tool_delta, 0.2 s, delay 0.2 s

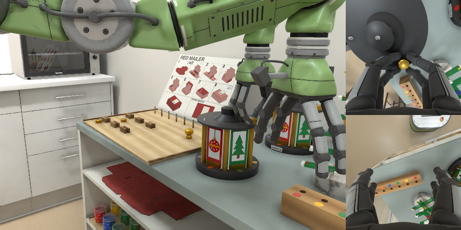R 202 177 467, 0 100 0, -34 0 94, 126, tips 18 -74 147, 18 74 147, -18 74 147, -18 -74 147. L 202 199 741, 0 100 0, 98 0 20, 11, tips 19 14 147, 18 -14 146, -18 -14 147, -18 13 147. Base. Camera 353, 0 25 97, 100 -1 0

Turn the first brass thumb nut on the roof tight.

R500500500500500500500 L500501500500500400501t500500500i500500500r500500500 B500500500
